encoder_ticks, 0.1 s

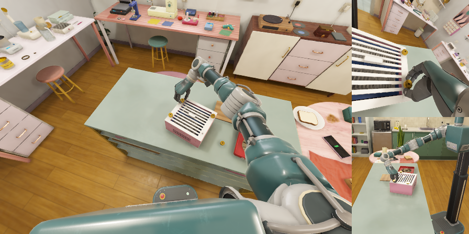R joints 64 17 -63 35 98 -86 -103, 619 -89 134, 0 1 -100, -39 92 1, 22, tips 16 26 125, 24 63 126, 6 62 126, -10 40 66, -21 39 59. Torso joints 832. Base. Head -5 58. Camera 124 -8 738, 52 -4 -85, -9 -100 0
2776,2238,1331,2450,3162,1067,882,22,16,26,125,24,63,126,6,62,126,-10,40,66,-21,39,59,832,0,0,2048,1992,2708

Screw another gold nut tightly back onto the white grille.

2779,2235,1329,2442,3159,1065,881,17,15,30,124,23,61,125,6,60,125,-10,40,66,-21,39,59,832,0,0,2048,1993,2706
